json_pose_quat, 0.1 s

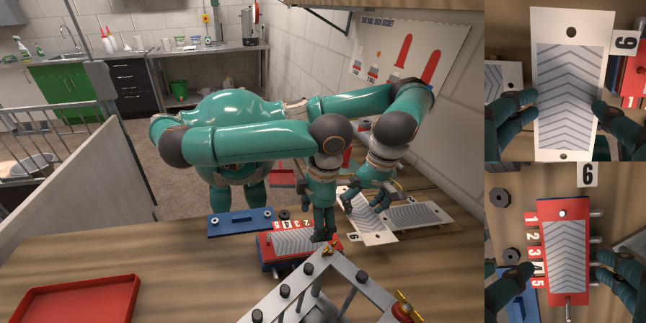R 488 139 124, -1 1 -100, 100 -1 -1, 68, tips 0 -43 146, 12 42 146, -12 42 147. L 451 296 97, -1 1 -100, -1 -100 -1, 58, tips 0 38 145, 12 -38 147, -12 -38 147. Base. Camera 797 -46 552, -80 8 -60, 13 99 -5
{"right": {"position": [0.488, 0.139, 0.124], "rotation": [0.006, -0.710, -0.704, 0.001], "gripper": 0.068, "thumb": [0.000, -0.043, 0.146], "index": [0.012, 0.042, 0.146], "middle": [-0.012, 0.042, 0.147]}, "left": {"position": [0.451, 0.296, 0.097], "rotation": [0.007, -1.000, 0.005, 0.007], "gripper": 0.058, "thumb": [0.000, 0.038, 0.145], "index": [0.012, -0.038, 0.147], "middle": [-0.012, -0.038, 0.147]}, "base": [0.000, 0.000, 0.000]}

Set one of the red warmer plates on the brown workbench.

{"right": {"position": [0.488, 0.139, 0.123], "rotation": [0.005, -0.710, -0.704, -0.002], "gripper": 0.069}, "left": {"position": [0.451, 0.295, 0.080], "rotation": [0.006, -1.000, 0.006, 0.007], "gripper": 0.043, "thumb": [0.000, 0.005, 0.134], "index": [0.012, -0.011, 0.140], "middle": [-0.012, -0.012, 0.141]}}
